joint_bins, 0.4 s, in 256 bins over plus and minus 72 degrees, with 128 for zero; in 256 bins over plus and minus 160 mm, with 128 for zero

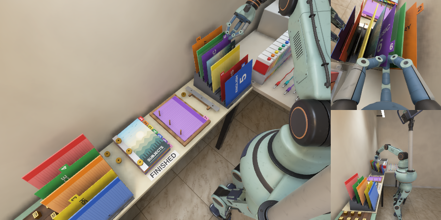R joints 48 61 51 37 100 -40, 471 -318 217, 8 74 -67, 98 -19 -10, 0, tips 0 -7 145, 5 4 146, -5 4 146. Torso joints 316. Base. Camera 59 434 803, 45 -35 -82, -68 -73 -6

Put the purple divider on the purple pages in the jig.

127 123 129 131 131 132 80 128 128 128 128 128 128 128 128 128 128 128 128 128
